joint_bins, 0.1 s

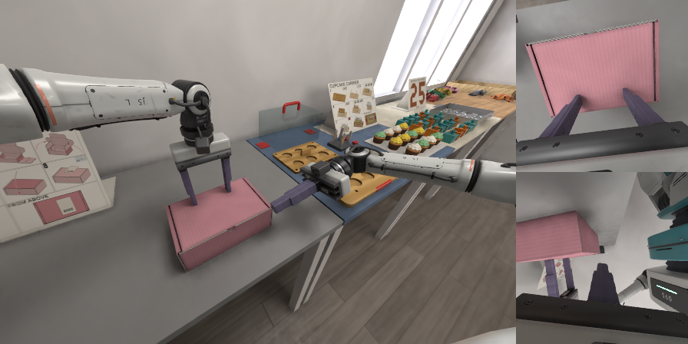R joints 83 67 -98 94 -13 69 -83, 411 -154 125, -16 96 -24, -96 -9 28, 0. L joints 114 -1 -118 59 -55 80 65, 535 -4 96, 0 0 -100, -24 97 0, 89. Torso joints 295. Base. Camera 152 -26 439, 77 -24 -60, -29 -96 0

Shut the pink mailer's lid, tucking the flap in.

128 128 128 128 128 128 128 0 129 128 129 128 129 129 128 178 128 128 128 128
